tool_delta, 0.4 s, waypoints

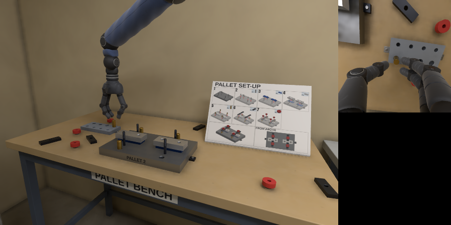R -280 292 1030, 0 100 -1, -95 0 32, 28, tips 0 -26 177, 15 25 178, -15 25 178. Base. Camera 1239, 0 26 97, 100 -1 0

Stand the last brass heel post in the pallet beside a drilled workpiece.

R499501530500500500490t500505500i500495500m500496500 B500500500
